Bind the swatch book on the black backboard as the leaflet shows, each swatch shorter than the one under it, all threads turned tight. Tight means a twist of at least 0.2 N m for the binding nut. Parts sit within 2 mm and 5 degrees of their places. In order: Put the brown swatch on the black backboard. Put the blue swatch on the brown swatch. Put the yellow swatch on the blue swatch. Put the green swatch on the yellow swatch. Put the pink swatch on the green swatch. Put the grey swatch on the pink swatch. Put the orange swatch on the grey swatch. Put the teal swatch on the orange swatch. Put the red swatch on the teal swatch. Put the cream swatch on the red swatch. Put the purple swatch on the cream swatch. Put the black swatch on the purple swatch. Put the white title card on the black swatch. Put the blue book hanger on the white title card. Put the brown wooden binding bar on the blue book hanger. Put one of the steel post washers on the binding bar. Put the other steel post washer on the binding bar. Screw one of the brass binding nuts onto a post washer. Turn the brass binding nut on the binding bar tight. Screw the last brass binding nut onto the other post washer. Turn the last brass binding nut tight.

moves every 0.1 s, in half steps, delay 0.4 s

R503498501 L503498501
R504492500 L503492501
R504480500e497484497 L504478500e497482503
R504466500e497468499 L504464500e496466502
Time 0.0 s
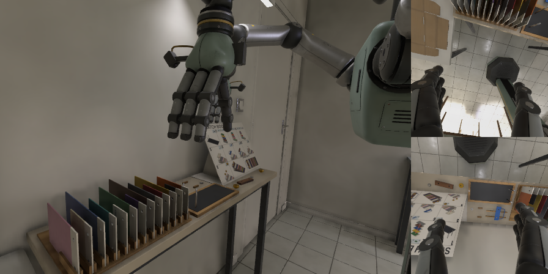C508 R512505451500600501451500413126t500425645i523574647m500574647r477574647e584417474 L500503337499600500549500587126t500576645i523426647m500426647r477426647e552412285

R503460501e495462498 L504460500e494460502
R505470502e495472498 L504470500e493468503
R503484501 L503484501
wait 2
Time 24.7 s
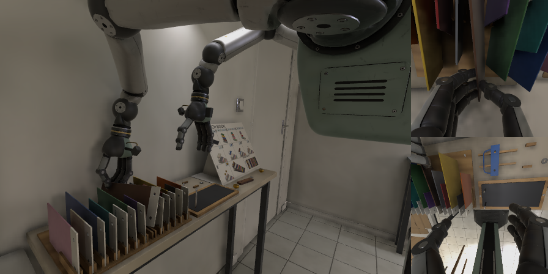C508 R488528418490599487561517578108t500437645i523562647m500562647r477562647e556415453 L427557400487598483443478421000t500507644i523490646m500492646r477494647e456452350

L502478503
L503464505503502501500e503478501
L505450504510502501500e493462478
L506434501519504497500
L508422497528506495500
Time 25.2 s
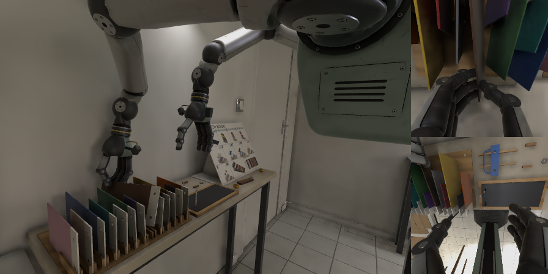C508 R488528418490599487561517578108t500437645i523562647m500562647r477562647e556415453 L427556400487598483443478421000t500507644i523490646m500492646r477494647e456451350

L508420497528506495500
L506420498524504496500
L506434501514502496500
L504456502
L503476501500500500500
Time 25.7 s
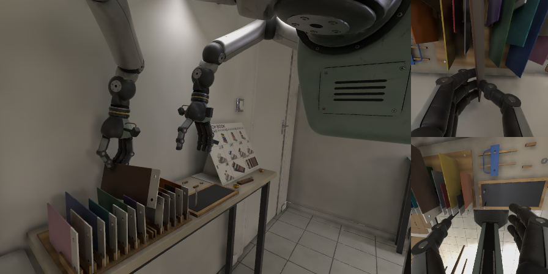C508 R488528418490599486561517578108t500437645i523562647m500562647r477562647e556415453 L428540402488599499440492421000t500507644i523490646m500492646r477494647e452440338

hold
hold
hold
hold
L503498501
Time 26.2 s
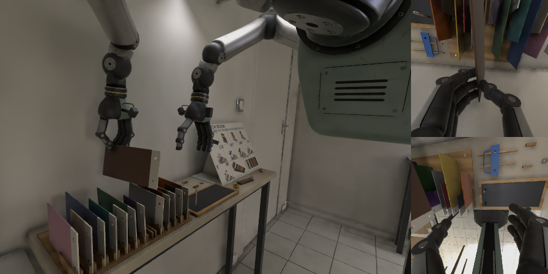C508 R488528418490599486561517578108t500437645i523562647m500562647r477562647e555415453 L428527402490599508438500421000t500507644i523490646m500492646r477494647e450434327

hold
hold
hold
L506498501507500496500
L509496503513502491500
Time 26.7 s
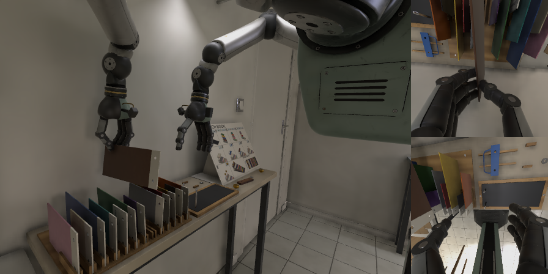C508 R488528418490599487561517578108t500437645i523562647m500562647r477562647e555415453 L428527402490599508439500421000t500507644i523490646m500492646r477494647e450434327

L512496507522502485500
L514498510528502481500e485522445
L514498510532502479500
L515498512533502478500
L516500513533500478500
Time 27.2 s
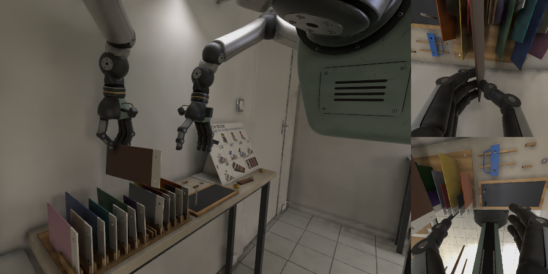C508 R488528418490599487561517578108t500437645i523562647m500562647r477562647e555415453 L429527403495599515438508422000t500507644i523490646m500492646r477494647e449435324

L516502513532500479500
L516506513532502479500
L517510515534502479500t500479488
L519512514532502479500
L519512514532502479500
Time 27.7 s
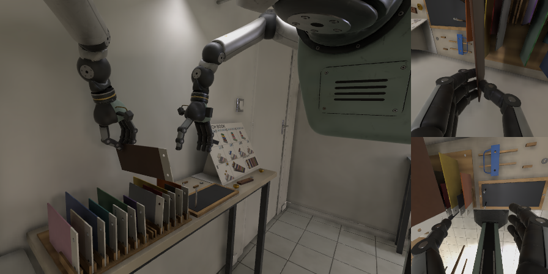C508 R488528418490599487561517578108t500437645i523562647m500562647r477562647e555415453 L433527407514589543443542430000t500507644i523490646m500492646r477494647e445443307

L517512515533500478500
L519514514533500478500e504548481
L521514517533502480500e503550491
L523512520533502480500
L527512525532500479500
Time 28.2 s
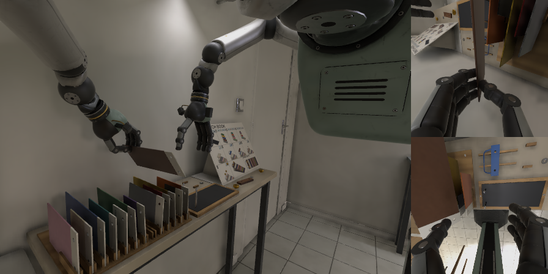C508 R488528418490599487561517578108t500437645i523562647m500562647r477562647e555415453 L437530411530569566453571448000t500507644i523490646m500492646r477494647e445457296

L529510529533500478500
L533508531532502479500
L534510533532502479500
L532510534532500479500
L531510532532500479500
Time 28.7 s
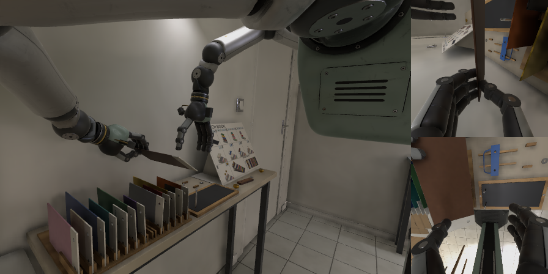C508 R488528418490599487561517578108t500437645i523562647m500562647r477562647e556415453 L443533417542539582469591473000t500507644i523490646m500492646r477494647e446471292

L525506527526500485500
L518504517518500490500
L512502507510500493500
L506500501
hold
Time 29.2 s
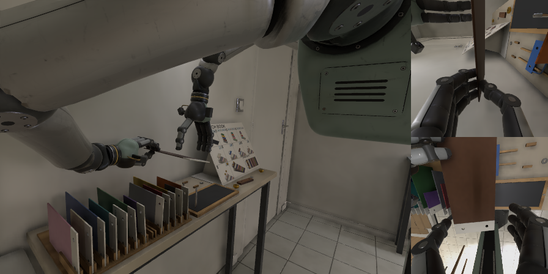C508 R488528418490599487561517578108t500437645i523562647m500562647r477562647e556415453 L451536426548506588487599501000t500507645i523490646m500492646r477494647e450491298

hold
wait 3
L504496502
hold
hold
hold
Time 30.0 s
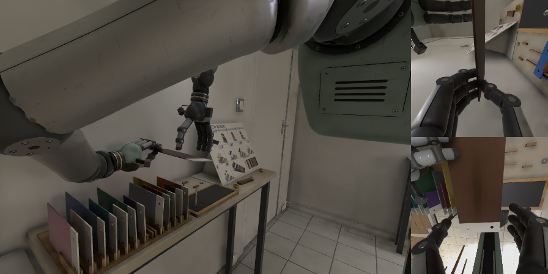C508 R488528418490599487561517578108t500437645i523562647m500562647r477562647e555415453 L452536428548498588491599507000t500507644i523490646m500492646r477494647e453497301

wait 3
R502512496502502499500
R501528494502504499500
R500542493502504499500
R500546493t500502500i500498500m500498500r500498500
R501538494501502502500t500506500i500495500m500495500r500495500
R501522497i500495500m500495500r500495500 Lt500480489m500513494r500515493
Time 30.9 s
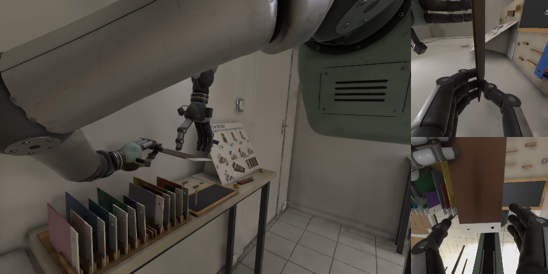C508 R488529417490599487561516577108t500437645i523562647m500562647r477562647e555416453 L452536428548498588491599507000t500507644i523490646m500492646r477494647e453497301

R503510498t500504500i500495500m500495500r500495500
Ri500495500m500495500r500495500 L504498499
Rt500501500
Rt500502500i500496500m500496500r500496500
Rt500503500i500495500m500495500r500495500
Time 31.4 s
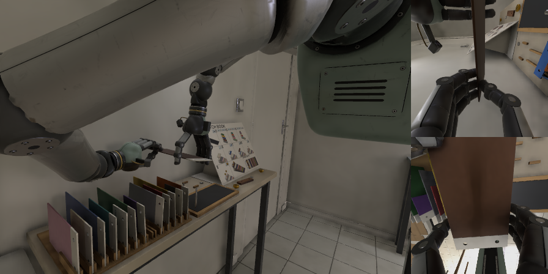C508 R487539416490599488563515576100t500440645i523558647m500558647r477558647e550423453 L452536428548498588491599507000t500507645i523490646m500492646r477494647e453497301

Rt500504500i500495500m500495500r500495500
Rt500502500i500495500m500495500r500495500
Rt500500499i500499500m500499500r500499500
Rt500510501i500495501m500495501r500495501
Rt500521500i500491500m500491500r500491500
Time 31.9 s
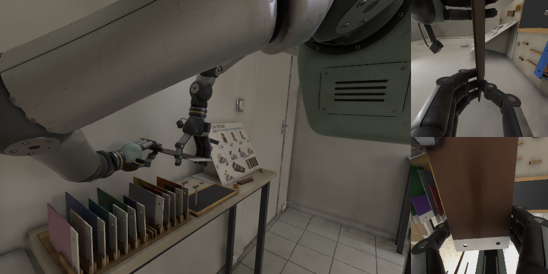C508 R487539416490599488563515576091t500443645i523551646m500552646r477552646e549423453 L452536428548498588491599507000t500507645i523490646m500492646r477494647e453497301

Rt500528499i500487500m500487500r500487500
Ri500487500m500487500r500487500
R503498501t500526499i500485500m500485500r500485500
hold
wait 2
Lt500484492i500510496m500509496r500511495
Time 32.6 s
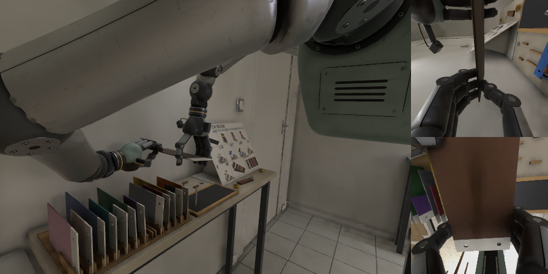C508 R487539416490599488563516576083t500448645i523548646m500548646r477548646e549423453 L452536428548498588491599507000t500507645i523490646m500492646r477494647e453497301

Lt500495498i500503499m500503499r500504499
Lt500501500i500499500m500499500r500499500
hold
Li500499500m500499500r500499500
Lt500500499i500499500m500499500r500499500
Lt500502499i500497499m500497499r500497499
Lt500508499i500494499m500494499r500491499
Lt500509500i500495500m500494500r500493500
Lt500506500m500496501
L502498499r500498500
R506500506 L497496492t500502500m500499501r500498500
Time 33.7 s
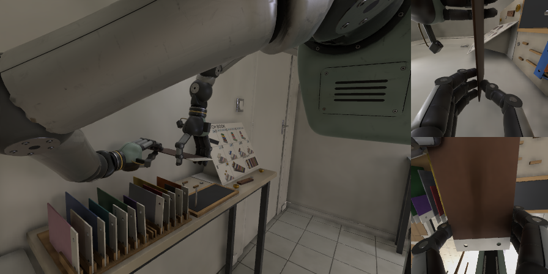C508 R487539416490599488563516576083t500447645i523547646m500548646r477548646e549423453 L452536428548498588491599507002t500510645i523488647m500490646r477492647e453497301

R512502511500502500500e507512514 L489494483498500501500i500501500
R514504514499512498500e508526523 L481496472493500504500
R514506514501520497500e507524522 L474496462487500509500
R511508509501528497500e499518510 L474500457477502513500
R508510504501534497500 L474502457471502517500
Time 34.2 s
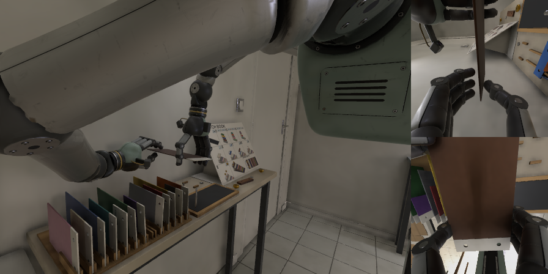C508 R487540416490599488563515576083t500447645i523547646m500547646r477547646e550423453 L452536427548498588491599507015t500517645i523483646m500484647r477485647e453497300

R506510506501538497500 L474504457467502520500
R506510506501538494500 L474504457466502521500
R507510503501536494500 L477504458466502521500
R505510504501536497500 L475504459466502521500
R506510506501536497500 L475504459466502518500e492436506
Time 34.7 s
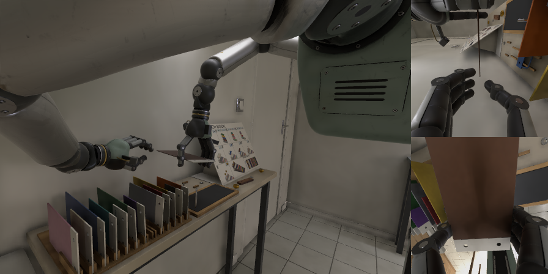C508 R490542419490599490578514561083t500447645i523547646m500547646r477547646e551428457 L445536417547516587482598492017t500518645i523484646m500484647r477484647e449485293

R506510506501536497500 L475504459466500518500e489442509
R505510504501536497500 L475504459466500521500
R506510506501536494500 L477504458466502521500
R505510504501536494500e488514496 L476504461466502521500
R505510504501536497500e491510497 L476508461465502519500
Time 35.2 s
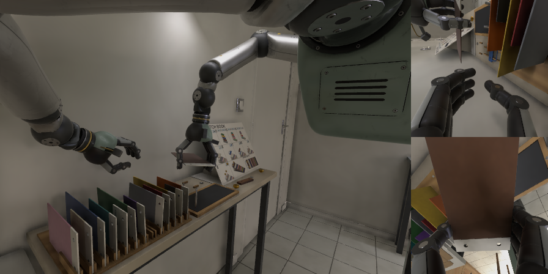C508 R491545421491599494595510531083t500447645i523547646m500547646r477547646e550432458 L437539406542550576465586463017t500518645i523484646m500484647r477484647e446468290

R506510506501538497500 L476510461465502519500
R508512504501536494500 L477510462466502521500
R506510506501536494500 L478508464467502520500
R505510504501536497500 L476510461467502520500
R505510504501536497500 L478510460466502521500
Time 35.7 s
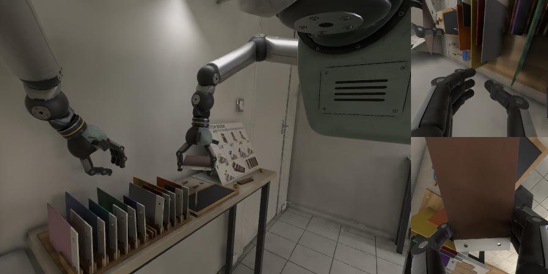C508 R491548422494600497600506496083t500447645i523547646m500547646r477547646e549435458 L429542394531578555450562440017t500518645i523484646m500484647r477484647e445455293

R506510506501536497500 L477510462466500521500
R506510506501536497500 L477510462465500519500e500490550
R506512506501534494500 L480512463466502518500e500500550
R504522502501526497500 L485510471474502515500e501498545
R503534501501518497500 L488506479481500511500
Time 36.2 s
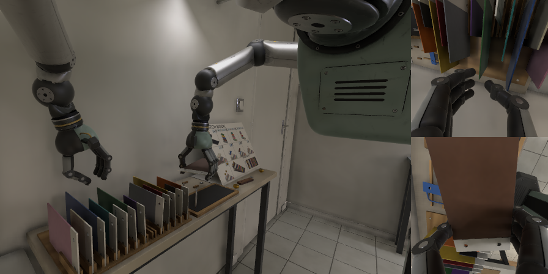C508 R492552423497600499593502462083t500447645i523547646m500547646r477547646e548440459 L421545382515595528441531426017t500518645i523484646m500484647r477484647e445447301

R504534499 L495502489
R504526499500502500500
R504514499
hold
hold
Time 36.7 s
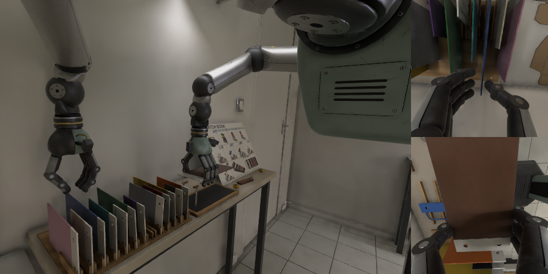C508 R493558424500600500579500438083t500447645i523547646m500547646r477547646e546446459 L415548373501600502438502422017t500518645i523484646m500484647r477484647e445444311

hold
hold
hold
R503498501
hold
hold
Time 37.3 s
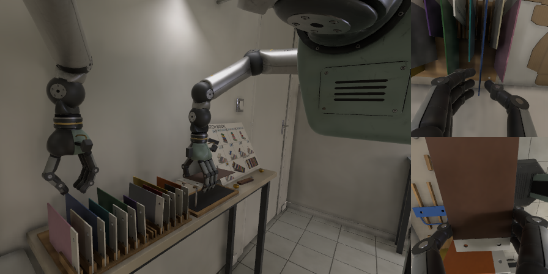C508 R493562424500600500578500437083t500447645i523547646m500547646r477547646e545449458 L415549373501600501438501422017t500518645i523484646m500484647r477484647e445444312

R503500501503500501500 L504500499
R501504502504502502500 L504504499
R500506500504502502500 L502506499
R500508500506502501500 L502508499
R501508502 L503508501499500503500
R503510501 L504508499
R503508501 L504506499e499512506
R503508501 Le498514501
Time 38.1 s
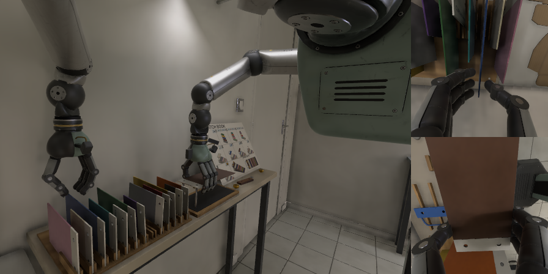C508 R493563424499600502577502437083t500447645i523547646m500547646r477547646e545449458 L415550372501600501438501422017t500518645i523484646m500484647r477484647e445445312

R503506501
hold
hold
hold
R503506498494500506500 L503506501
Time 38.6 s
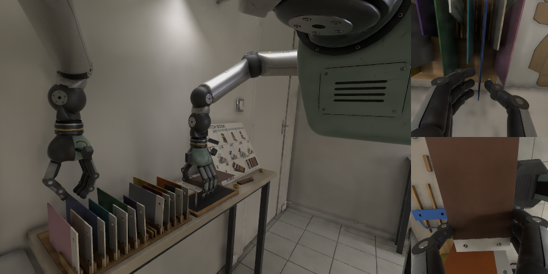C508 R493566425499600503577503436083t500447645i523547646m500547646r477547646e543451457 L415552372500600501438500422017t500518645i523484646m500484647r477484647e445447312

R502516499488500511500 L503516501t500499500i500501500m500502500r500502500
R503526501483500514500 L504518499t500496500i500504500m500506500r500505500
R503530501483500514500t500520499i500490500m500490500r500490500e534528533 L504514502r500505500
R504524499489500509500t500507500i500497500m500497500r500497500e519520518 L503506501t500496500i500504500m500506500r500505500
R503512501495500503500t500499500i500500501m500501500r500501500e506508508 Lt500496500i500504500m500506500r500505500
R502502499498500501500i500501500e501504504 Lt500496500i500504500m500506500r500505500
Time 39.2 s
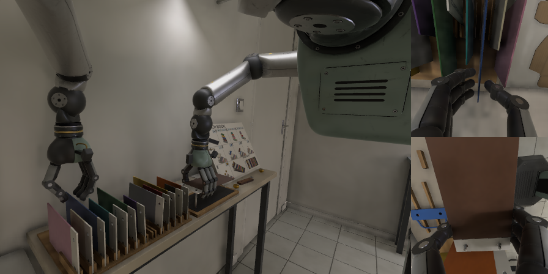C508 R493568424495600499577503436083t500447645i523547646m500547646r477547646e546453460 L415554372500600500438500422017t500518645i523484646m500484647r477484647e445449312

R502500499r500501500 Lt500496500i500505500m500506499r500505499
Rt500501501i500500499m500500501 Lt500496500i500505500r500505499
R503500501t500499500i500502500m500503500r500503500 Lt500501500i500505500m500501499r500504500
R503500498t500495500i500508500m500508500r500508500 Lt500496498i500501499m500503498r500502499
R505502497t500495500i500509500m500509500r500510500 Lt500487493i500505497m500508496r500505497
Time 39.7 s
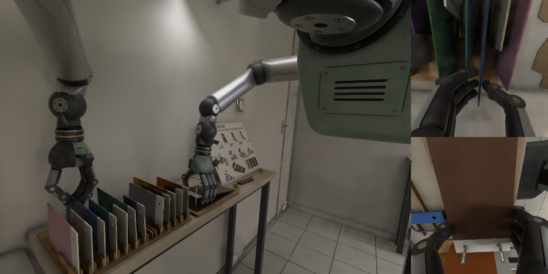C508 R492573424488599490577503436088t500444644i523549647m500549646r477549646e551457464 L415556372500600500438500422003t500513645i523490646m500492647r477491647e445450313

Ri500506500m500506500r500506500 Lt500478488i500508495m500512495r500509495
R504502499t500499500i500502500m500502500r500501500 Lt500477488i500510495m500513495r500510495
Rt500501500m500499500 Lt500479489
Rt500502500i500499500 L504496499m500513494
R503502501 L504486499r500510495
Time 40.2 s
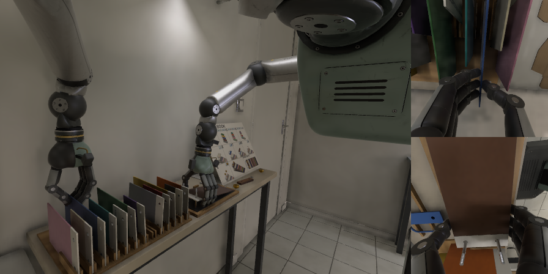C508 R493574424488599490577503436098t500440644i523556646m500556646r477556646e551458464 L415556372500600500438500422000t500511644i523494646m500495646r477495646e445450313

Ri500499501 L503468501
L503440501
L503414501
Ri500498501 L503398501e509448496
L503396501e512446499
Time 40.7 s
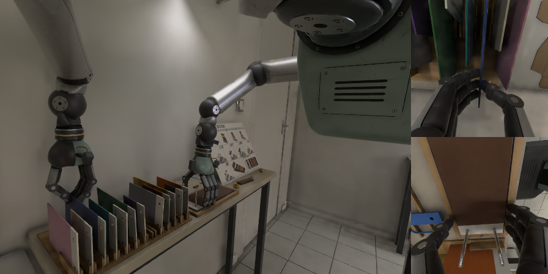C508 R493574424489599490577502436099t500441644i523558646m500557646r477557646e551458464 L415554372500600501438500422000t500510644i523494646m500495646r477495646e445449312

L504416502501500497500
L505438504502500496500
L506470501
hold
L503498501
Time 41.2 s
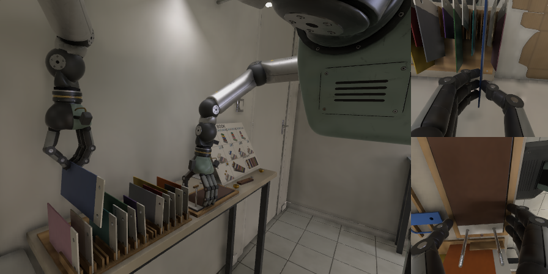C508 R493574424489599490577502436099t500440644i523557647m500557646r477557646e551458464 L415531372500600501438501422000t500510644i523494646m500495646r477495645e447438308

Ri500498500
hold
hold
Ri500497501
hold
